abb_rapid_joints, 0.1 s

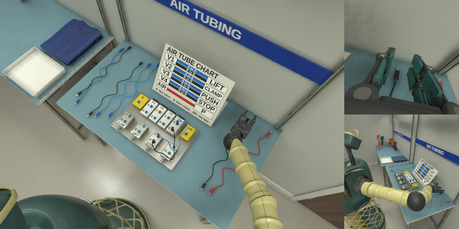R joints 127 62 29 103 14 39 108, 886 -559 79, 88 -24 -41, -26 -97 0, 38. Torso joints 579. Base. Camera 255 -377 1191, 40 17 -90, 38 -93 0
MoveAbsJ [126.9,62.2,28.8,102.9,13.8,39.2,108.1], vmax, fine, tool0;
g_MoveTo 37.5;
Set_torso [579.2];
Set_base [0.0,0.0,0.0];

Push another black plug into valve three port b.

MoveAbsJ [126.1,62.3,29.3,102.6,12.9,39.2,108.7], vmax, fine, tool0;
Set_base [0.1,0.0,0.0];
